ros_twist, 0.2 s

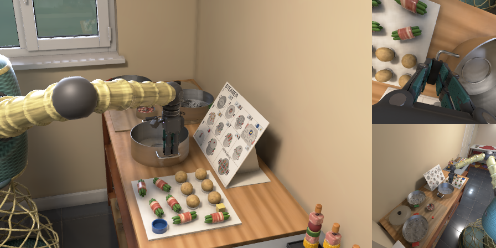R 638 -457 115, 0 0 -100, 26 97 0, 21. Base. Camera -52 -1656 927, 48 75 -45, 85 -52 3

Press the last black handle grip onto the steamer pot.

twist: {linear: {x: -0.005, y: 0.009, z: -0.040}, angular: {x: 0.00, y: 0.00, z: 0.00}}
gripper: {position: 0.009}
cmd_vel: {linear: {x: 0.000, y: 0.000}, angular: {z: 0.00}}
